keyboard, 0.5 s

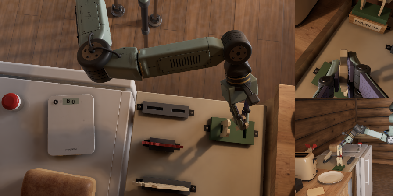R 275 868 83, 24 69 -68, -94 0 -34, 8. Base. Camera 1084, -1 99 17, 100 1 0

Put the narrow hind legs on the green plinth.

> d51 f19 s15 e19 x8
